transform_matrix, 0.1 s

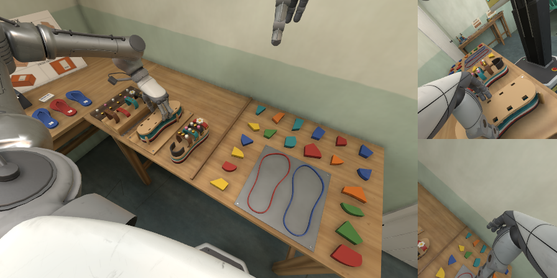R 546 69 437, 0 0 -100, 100 0 0, 104, tips 9 -10 133, 25 112 135, 7 113 135, -11 113 131. L 526 434 64, -1 -2 -100, 14 99 -2, 60, tips 11 -5 133, 26 -79 135, 7 -83 135, -11 -47 60. Base. Head 24 52. Camera 125 34 577, 56 25 -79, 41 -91 0
right matrix: 0.000 1.000 -0.002 0.546 1.000 0.000 -0.002 0.069 -0.002 -0.002 -1.000 0.437; gripper: 0.104; thumb: 0.009 -0.010 0.133; index: 0.025 0.112 0.135; middle: 0.007 0.113 0.135; ring: -0.011 0.113 0.131
left matrix: -0.990 0.139 -0.006 0.526 0.140 0.990 -0.022 0.434 0.003 -0.022 -1.000 0.064; gripper: 0.060; thumb: 0.011 -0.005 0.133; index: 0.026 -0.079 0.135; middle: 0.007 -0.083 0.135; ring: -0.011 -0.047 0.060
base: 0.000 0.000 0.000
head: 0.422 0.902

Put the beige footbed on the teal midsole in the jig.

right matrix: 0.000 1.000 -0.002 0.546 1.000 0.000 -0.004 0.069 -0.004 -0.002 -1.000 0.437
left matrix: -0.990 0.139 -0.005 0.526 0.139 0.990 -0.022 0.433 0.002 -0.022 -1.000 0.050; gripper: 0.045; thumb: 0.012 -0.017 0.133; index: 0.025 -0.075 0.135; middle: 0.007 -0.078 0.134
